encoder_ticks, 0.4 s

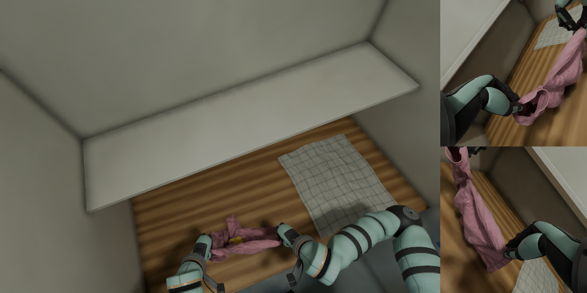R joints 57 50 -48 138 86 -131 126, 408 -125 194, 5 0 -100, 100 2 5, 0, tips 13 32 106, 19 43 106, 6 44 105. L joints 89 64 -78 119 83 -63 67, 484 93 230, 5 -2 -100, -82 57 -5, 0, tips 13 -32 105, 18 -42 105, 4 -41 105. Torso joints 279. Base. Camera 333 36 1003, 50 -15 -85, -45 -88 -11
2698,2619,1502,3618,3026,563,3481,0,13,32,106,19,43,106,6,44,105,3064,2777,1166,3397,2987,1333,2808,0,13,-32,105,18,-42,105,4,-41,105,279,0,0,2048

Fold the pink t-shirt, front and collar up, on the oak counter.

2733,2690,1579,3650,3114,601,3419,0,18,73,82,14,17,91,4,32,98,3148,2793,1176,3450,3050,1253,2925,0,18,-69,83,15,-19,92,4,-30,98,279,0,0,2048
